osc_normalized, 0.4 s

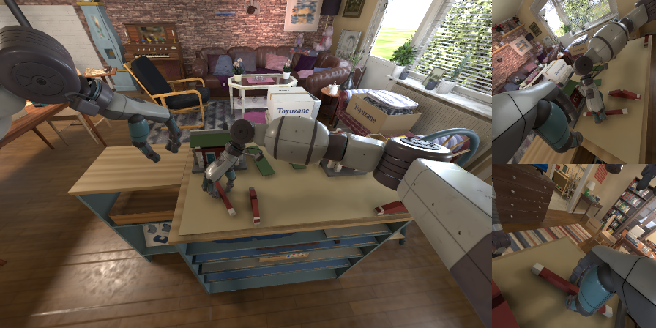R 643 41 892, 0 -1 -100, -37 93 0, 31, tips 21 32 153, 30 83 155, 6 84 155. L 601 176 1132, 0 0 -100, -76 65 0, 31, tips 21 -32 153, 30 -83 155, 6 -83 155. Base. Head -6 42. Camera 213 -9 1415, 74 -8 -67, -11 -99 0

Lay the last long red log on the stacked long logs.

[0.002, 0.004, -0.009, 0.000, 0.000, 0.000, 0.62, -0.002, 0.029, 0.000, 0.000, -0.035, 0.000, 0.000, -0.032, 0.000, 0.000, 0.000, 0.000, 0.000, 0.000, 0.000, 0.48, 0.000, 0.000, 0.000, 0.000, 0.000, 0.000, 0.000, 0.000, 0.000, 0.000, 0.000, 0.000, 0.000, 0.000]
